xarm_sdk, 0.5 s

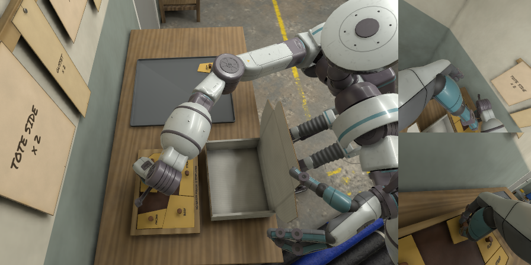R 906 172 910, -1 2 -100, 49 -87 -2, 5, tips 22 44 153, 34 71 155, 9 67 155. L 563 423 1285, 73 -60 -33, -59 -79 15, 119, tips 21 14 152, 30 -130 154, 6 -130 154. Base. Camera 768 520 1834, -8 -49 -87, -98 19 -1
right.set_servo_cartesian([906.1, 172.3, 909.9, -178.7, -0.1, 29.5])
right.set_gripper_position(33)
right.move_thumb(21.6, 44.1, 153.1)
right.move_index(33.9, 70.7, 154.6)
right.move_middle(9.0, 67.5, 154.8)
left.set_servo_cartesian([562.9, 423.3, 1284.9, 155.9, -68.5, -13.9])
left.set_gripper_position(850)
left.move_thumb(21.4, 13.5, 151.9)
left.move_index(29.9, -129.6, 153.6)
left.move_middle(5.8, -130.1, 154.5)
base.move(0.0, 0.0, 0.0)

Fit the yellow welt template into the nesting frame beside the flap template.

right.set_servo_cartesian([908.2, 171.3, 903.1, -179.3, 0.4, 27.4])
right.set_gripper_position(0)
right.move_thumb(22.1, 48.1, 152.0)
right.move_index(33.6, 68.1, 153.7)
right.move_middle(8.8, 66.2, 154.4)
left.set_servo_cartesian([562.8, 423.5, 1284.9, 155.9, -68.5, -13.9])
left.move_thumb(21.3, 13.5, 151.9)
base.move(0.1, 0.1, 0.0)
